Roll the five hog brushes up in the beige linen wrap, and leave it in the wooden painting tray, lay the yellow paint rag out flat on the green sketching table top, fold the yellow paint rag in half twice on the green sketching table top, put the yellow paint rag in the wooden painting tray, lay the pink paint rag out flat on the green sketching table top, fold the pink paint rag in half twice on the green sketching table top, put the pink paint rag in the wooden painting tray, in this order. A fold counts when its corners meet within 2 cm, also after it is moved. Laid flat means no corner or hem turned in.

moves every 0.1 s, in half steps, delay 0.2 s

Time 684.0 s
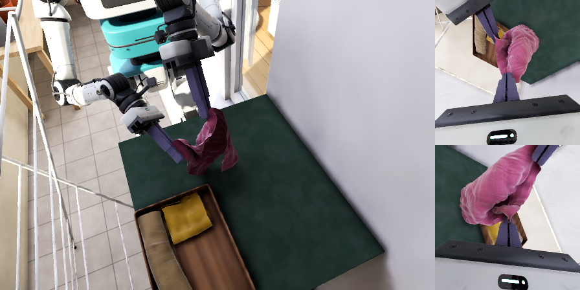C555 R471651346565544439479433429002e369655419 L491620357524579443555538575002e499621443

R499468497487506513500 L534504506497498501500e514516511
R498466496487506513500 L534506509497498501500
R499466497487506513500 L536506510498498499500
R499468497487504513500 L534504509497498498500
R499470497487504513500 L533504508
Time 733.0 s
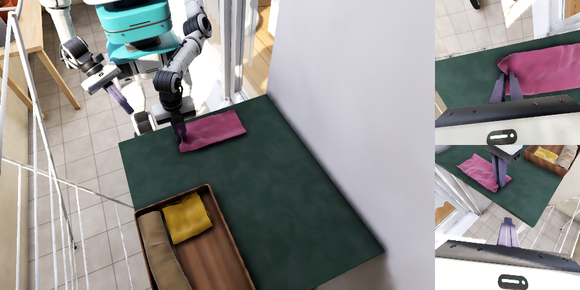C555 R416680416552577463438505422000e343671489 L462695396502600499594498534012e479632470

L503504502500500500494
hold
hold
L501504503501500498500
hold
hold
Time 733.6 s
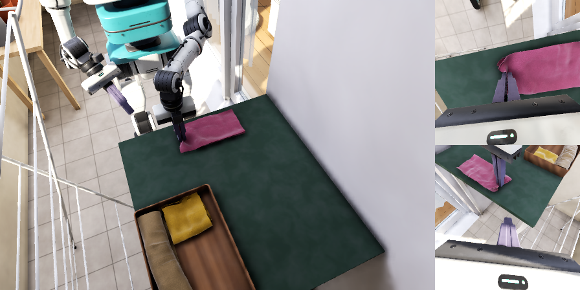C555 R416680416552577463438505422000e343671489 L462695396502600499594498534004e479632470

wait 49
L502498501499500502500
L503490502
L503484502498500503500
L503480502498500503500
L505478503498500503500
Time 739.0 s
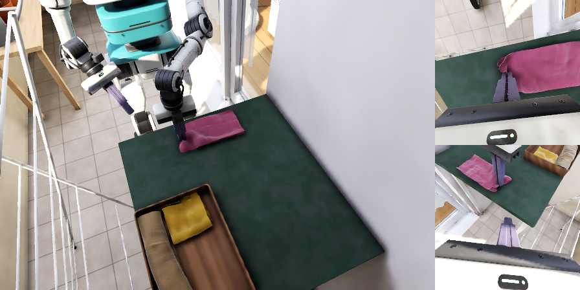C555 R416680416552577463438505422000e343671489 L462694396502600498594499533004e480632470

L503478502498500503500
L502482501498500503500
L503486499
L503492499499500502500
hold
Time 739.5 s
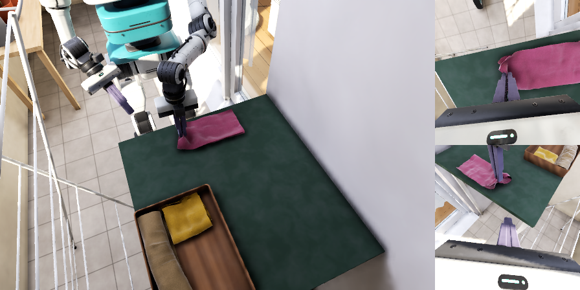C555 R416680416552577463438505422000e343671489 L463688397499600496594503533004e483633471

hold
hold
L509488505498500503500
L520474510496498507500e523516516
L528468512495498509500
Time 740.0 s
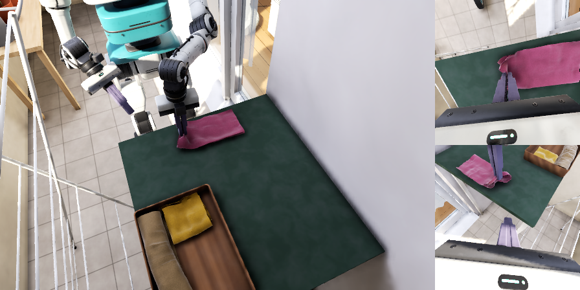C555 R416680416552577463438505422000e343671489 L464687397498600496594503533004e484633471

R500500500 L528470512495500509500
L530472513493500508500
L532474512494500506500e538502518
L532476512497500505500e543492514
L532476512496500507500e546490516
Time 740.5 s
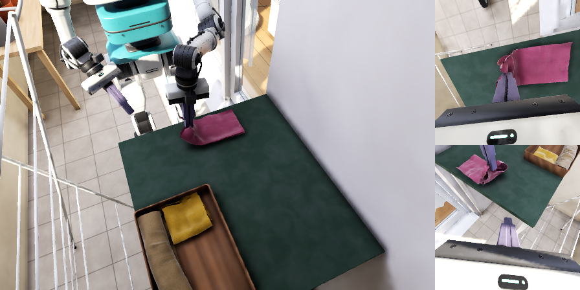C555 R416680416552577463438505422000e343671489 L471679400491599490593512534004e492637476

L534484513496500507500e549492520
L537490513496500507500e549492522
L538494514496500507500e549494527
L542498516497500505500e540500531
L544502517496500507500e533506531
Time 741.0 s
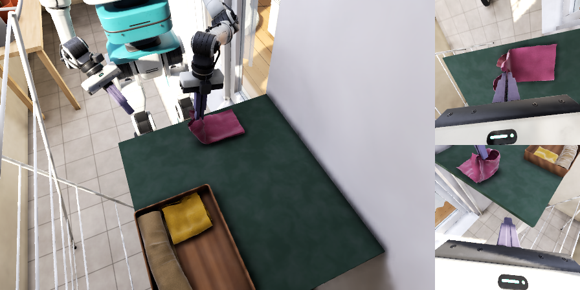C555 R416680416552577463438505422000e343671489 L480674403485598486592519533004e505635482

L542504516496500507500
L539508516
L536514514499500502500
L534518513499500502500
L534522513499500502500
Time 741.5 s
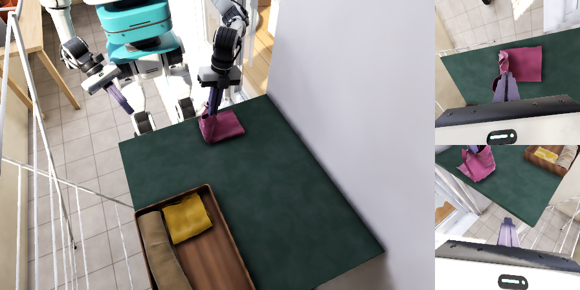C555 R416680416552577463438505422000e343671489 L491675408480596482591525532004e514636489

L532524512497500501500
L529524510497500501500
L524522510499500502500
L524520507
L519520507
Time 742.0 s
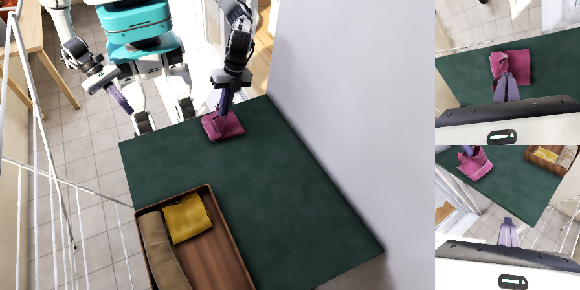C555 R416680416552577463438505422000e343671489 L500681411479596480591527532004e518638496

L518518506
L516516505
L513512505
L507508504
hold
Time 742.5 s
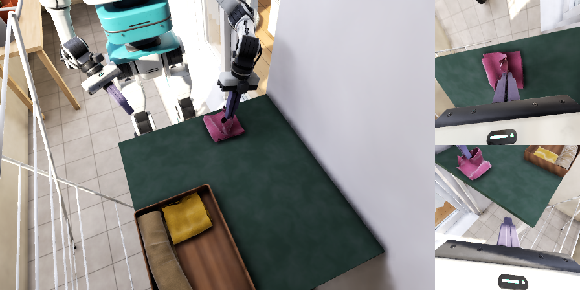C555 R416680416552577463438505422000e343671489 L506686413478596480591527532004e519639499

hold
hold
L487490495
L473480491
L465472489
